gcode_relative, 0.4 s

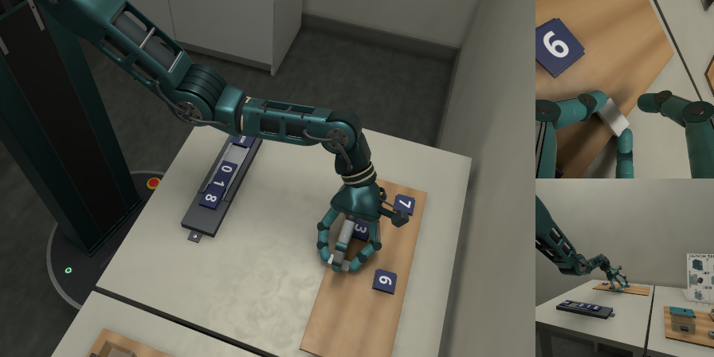R 659 21 785, 15 -69 -71, -80 -50 32, 41, tips 0 -30 152, 21 12 151, -27 16 152. Camera 773 -390 1606, -32 49 -81, 83 55 0

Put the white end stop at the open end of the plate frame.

G91 G1 X0.8 Y0.4 Z12.6 A-0.3 B1.1 C0.0 S24.8
